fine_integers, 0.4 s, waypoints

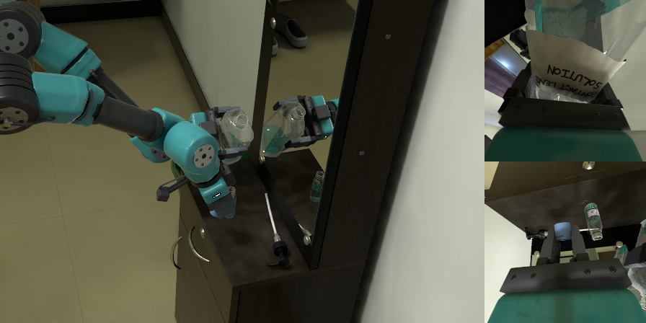R 893 -71 92, 40 8 -91, -20 98 0, 22. L 949 113 146, 99 10 3, -10 83 55, 84. Camera 643 -1311 1254, 17 75 -63, 98 -16 8
89339,-7087,9174,-2701,27132,611,2207,94903,11321,14592,3765,15245,5462,8413

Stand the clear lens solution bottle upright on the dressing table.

89340,-7083,9181,-2698,27132,613,1621,95618,12590,15615,1449,15711,4553,7835
